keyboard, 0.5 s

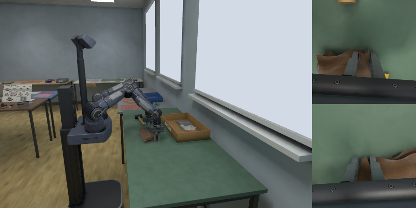R 6 675 1443, -1 100 0, -98 -1 -20, 23. L -69 675 1688, 0 100 -1, 98 0 20, 23. Base. Camera 688, 0 25 97, 100 0 0

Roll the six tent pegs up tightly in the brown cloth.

R> a4 r1 x12 L> a3 s2 x12
